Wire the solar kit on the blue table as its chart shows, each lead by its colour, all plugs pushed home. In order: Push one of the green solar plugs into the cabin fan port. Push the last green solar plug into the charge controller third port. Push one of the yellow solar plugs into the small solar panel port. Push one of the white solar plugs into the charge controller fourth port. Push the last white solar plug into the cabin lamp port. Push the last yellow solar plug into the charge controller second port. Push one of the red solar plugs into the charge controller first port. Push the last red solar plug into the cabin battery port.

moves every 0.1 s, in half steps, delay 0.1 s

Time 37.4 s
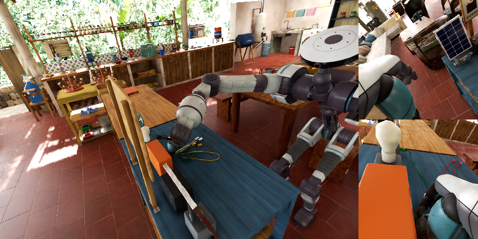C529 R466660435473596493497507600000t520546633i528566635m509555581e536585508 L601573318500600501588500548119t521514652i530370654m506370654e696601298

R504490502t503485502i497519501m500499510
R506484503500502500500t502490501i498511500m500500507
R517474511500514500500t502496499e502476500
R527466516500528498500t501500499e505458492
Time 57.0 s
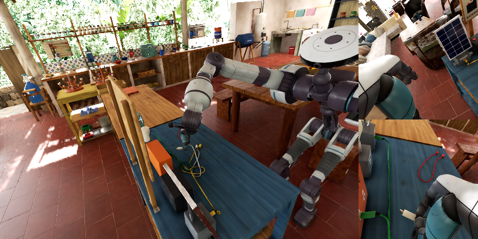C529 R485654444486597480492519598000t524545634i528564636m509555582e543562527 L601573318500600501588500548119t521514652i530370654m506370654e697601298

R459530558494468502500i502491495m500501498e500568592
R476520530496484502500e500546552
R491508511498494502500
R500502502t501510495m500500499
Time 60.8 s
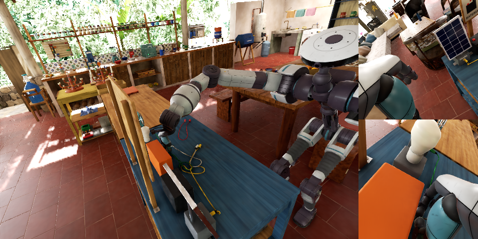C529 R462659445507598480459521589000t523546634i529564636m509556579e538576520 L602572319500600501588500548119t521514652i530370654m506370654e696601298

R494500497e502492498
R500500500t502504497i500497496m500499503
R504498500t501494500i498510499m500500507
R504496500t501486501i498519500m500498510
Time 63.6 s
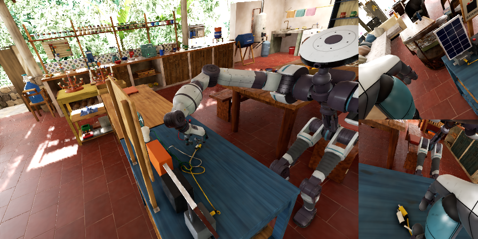C529 R505653448495599515599503513018t524531634i525585635m508554593e539575521 L601573318500600501588500548119t521514652i530370654m506370654e697601298

hold
hold
hold
R500498500
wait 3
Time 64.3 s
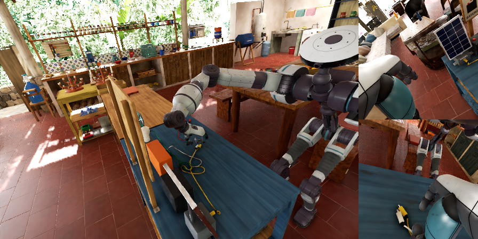C529 R505653448495599515599503513018t524531634i525585635m508554593e539575521 L601573318500600501588500548119t521514652i530370654m506370654e697601298

R498508502500514496500t500502499i500498500
R496514504501530494500t500506499i501495500
R495520506501538492500t500505500
R495520506499538490500i501495500
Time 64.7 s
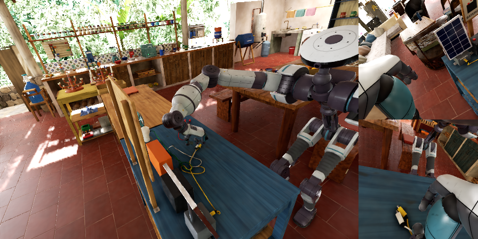C529 R505655448500599516600500499013t524535633i526582635m508554593e538577523 L601573318500600501588500548119t521514652i530370654m506370654e697601298

R495522508499536490500i500495500
R495520508497536492500t500501500i500496500
R495522508497536492500t500502500e502514528
R495522508497536492500t500503500
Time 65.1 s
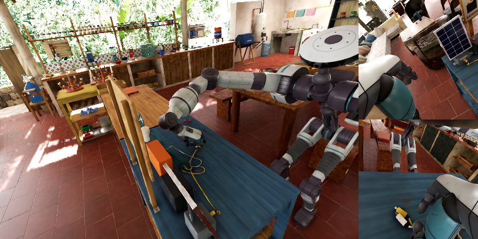C529 R505659449511598514596493473008t524537633i526577635m508554592e538582528 L601573318500600501588500548119t521514652i530370654m506370654e697601298

R495522508497536492500t500500499
R497524508495538492500t500501499i500497499
R495522510495538492500t500501500i500499500
R497520510495536492500t500501500i500499500
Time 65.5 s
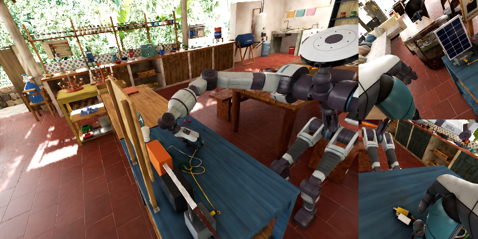C529 R504664451520598509584487448005t524539633i527575635m508554593e539586536 L601573318500600501588500548119t521514652i530370654m506370654e697600298

R497516508494532495500t500502500i500501500
R499516506494526495500i500501500
R498512504496516496500
R500508500
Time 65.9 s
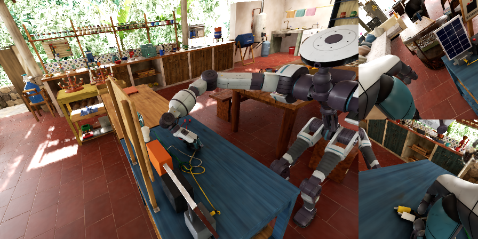C529 R503667452526597501571482432004t524541633i527576635m508554593e541589543 L601573318500600501588500548119t521514652i530370654m506370654e697600298

R500504498
hold
Rt499499501
hold
Rt499500501i500499500
R500506500t499504501i500496501
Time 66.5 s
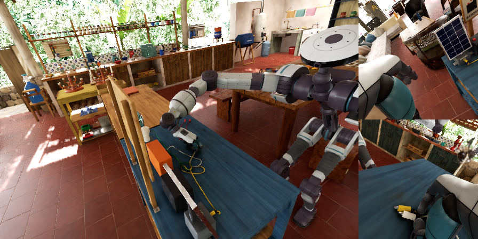C529 R503668452526597500570481431003t525541633i527576635m508554593e541589543 L601573318500600501588500548119t521514652i530370654m506370654e697600298

hold
Rt500503501i501495500
R502506500t500503500i501494499
Rt500503500
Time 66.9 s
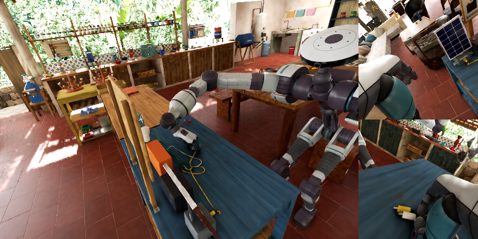C529 R503668452526597500570481431000t524545633i527571636m508554593e541589543 L601573318500600501588500548119t521514652i530370654m506370654e697600298

Rt500498500i501495499
Rt500500499i500498499
Rt500503499i500496498m500500498
Rm500500496
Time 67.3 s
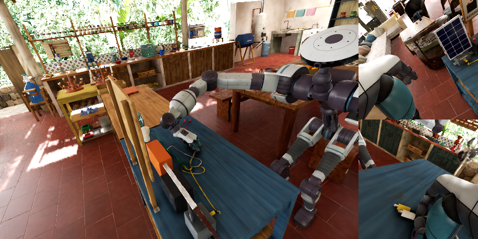C529 R503668452526597500570481431000t524545632i527569636m508554592e541589543 L601573318500600501588500548119t521514652i530370654m506370654e697600298

hold
Rm500500496
hold
hold
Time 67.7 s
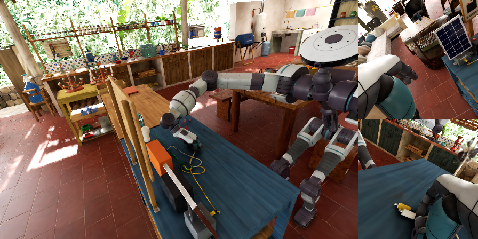C529 R503668452526597500570481431000t524546633i527569635m508554587e541589543 L601573318500600501588500548119t521514652i530370654m506370654e697600298

R500504500t500501500i500498499
R500502500t500494502i499506500m500500503
Rt500487503i498514500m500499504
R500498500t500486501i498515500m500499504
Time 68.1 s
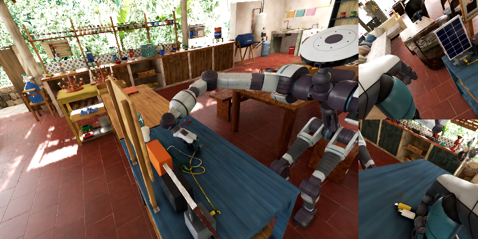C529 R503668452526597500570481431001t524543633i527575635m508554589e541589543 L601573318500600501588500548119t521514652i530370654m506370654e697600298

R498492500t500485501i499510500m500500503
R496482498t500488501m500501503
R496468494t500495500m500501502
R495456490t500501500e499476492
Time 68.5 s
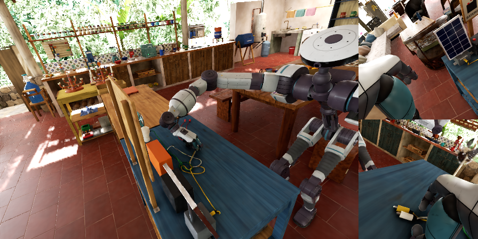C529 R503664451526597500570481431021t524528634i525585635m508554593e541588543 L601573318500600501588499548119t521514652i530370654m506370654e697600298

R495460490t500503499
R496472494
R498486498
Rt500501500
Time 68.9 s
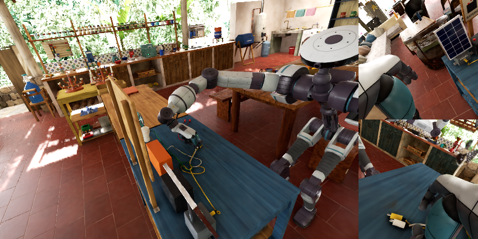C529 R502658450526597500570481431019t524530633i525585635m508554593e541585542 L601573318500600501588500548119t521514652i530370654m506370654e696601298

R500500500
hold
R500502500t500501500i500498500
R502510504t500504500i501495500
R505520508502502500500t500505500i501495500
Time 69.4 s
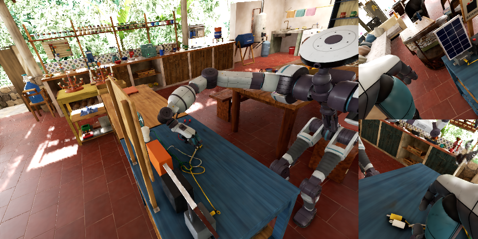C529 R502658450526597500570481431017t524532633i526584635m508554593e541585542 L601573318500600501588500548119t521514652i530370654m506370654e697601298

R507528511502504500500i501495500
R507530511500504502500i500495500
R507530509500504502500t500502500i500495500
R507528507i500495500
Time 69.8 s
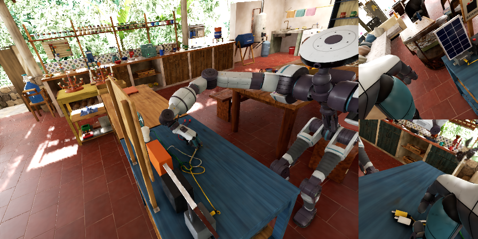C529 R503663452525597500569482429009t524537633i526577636m508554593e541587545 L601573318500600501588500548119t521514652i530370654m506370654e696601298

R502524504t500503500i501495500
R500518502t500503500i501495500
R500510500t500504500i501495500
Rt499504500i500495500
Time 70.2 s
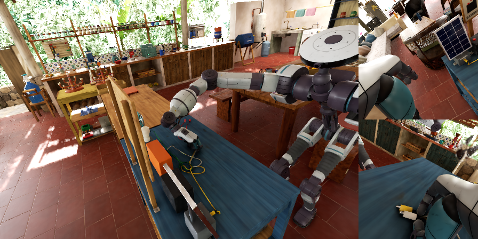C529 R504668453525597500568482429002t525540633i527571636m508554593e541589545 L601573318500600501588500548119t521514652i530370654m506370654e696601298

R502506500t499504500i500495500
Rt500499500i501495499
Ri501495499
Rt500500501i500499500
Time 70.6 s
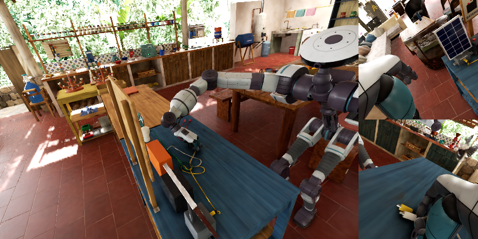C529 R504668453525597500568483429000t524543632i528566635m508554593e541589545 L601573318500600501588500548119t521514652i530370654m506370654e697601298

Rt500504499i500497498m500500498
Rt501507498i501494497m500499496
Rt501509497i502492496
Rm500500496
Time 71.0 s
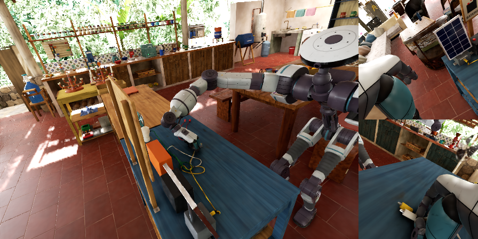C529 R504668453525597500568483429000t524544632i528564635m509554590e541589545 L601573318500600501588500548119t521514652i530370654m506370654e696601298

Rm500500496
Rt501509496i501492495m500500496
Rm500500496
Rm500500496
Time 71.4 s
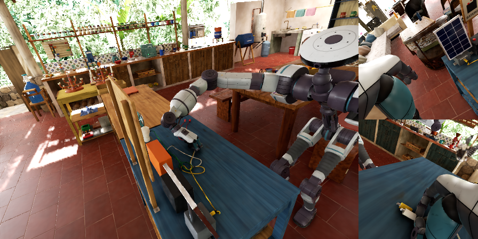C529 R504668453525597500568483429000t525545633i530564635m509554585e541589545 L601573318500600501588500548119t521514652i530370654m506370654e697601298

Rm500500496
Rm500500496
Rm500501497
hold
